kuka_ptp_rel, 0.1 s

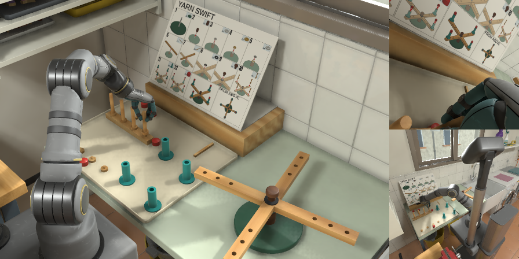R joints -42 39 0 83 -43 60 105, 503 253 97, 0 -1 -100, 76 -65 0, 4, tips 12 29 104, 18 45 106, 3 46 105. Torso joints 579. Base. Camera -265 -717 991, 57 56 -61, 70 -72 0

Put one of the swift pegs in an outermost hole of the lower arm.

PTP_REL {A1 1.36, A2 -1.64, A3 -0.26, A4 0.70, A5 0.29, A6 -0.28, A7 -1.94}
GRIP(0.0)
